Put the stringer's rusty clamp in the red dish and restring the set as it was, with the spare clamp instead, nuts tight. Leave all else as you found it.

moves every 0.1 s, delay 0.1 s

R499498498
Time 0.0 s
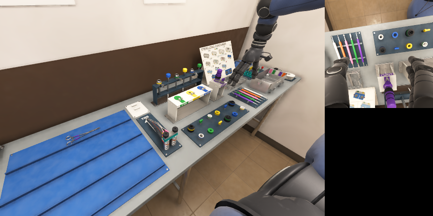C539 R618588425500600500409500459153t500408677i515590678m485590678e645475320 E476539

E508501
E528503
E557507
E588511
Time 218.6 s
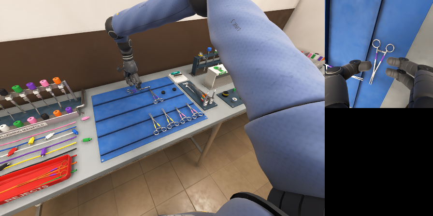C545 R452625427508599492430511571034t500471658i515528660m485528660e533504375 E486544

R489499497501459502500t500501500i500498500m500498500e492493495
R489499498501459503500t500501501e498500500
R490500498501459503500t500502500e501500500
R491500498500459503500t500501500i500499500m500499500e503505502
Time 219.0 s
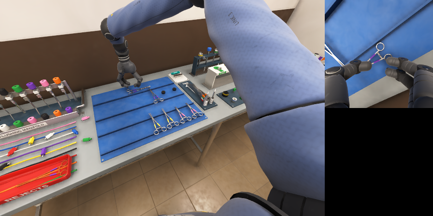C545 R447625427506600499401506508032t500472658i515526660m485526660e531498373 E486544

R491499498499459503500t500501500i500498500m500498500e502504502
R493499498499462503500t500499500i500500501m500500501e502503502
R493499498499469502500t500500501e502509504
R494500498499478501500i500501500
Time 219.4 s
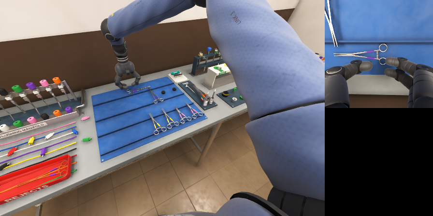C545 R444625427502600500411502455030t500473658i515525660m485525660e532498373 E486544

R494501498500489501500
R494501498
R496501498500500500500
Rt500500499
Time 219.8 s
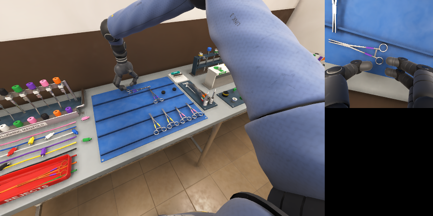C545 R441627426500600500422500438031t500473659i515526660m485526661e531500374 E486544

hold
hold
hold
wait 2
R499502499501499500500
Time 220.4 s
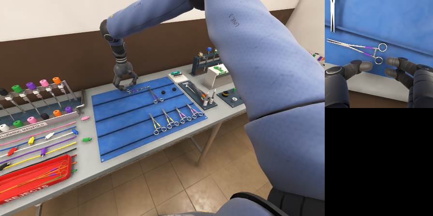C545 R441627426500600500422500438031t500473658i515526660m485526661e531500374 E486544

R499505499
R499508499
R499509499
R499507499
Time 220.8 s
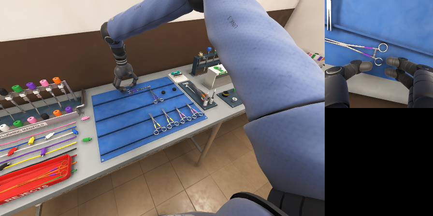C545 R441630426500600500422500437031t500473658i515526660m485526661e531502375 E486544

R500504499
hold
hold
hold
R499499499
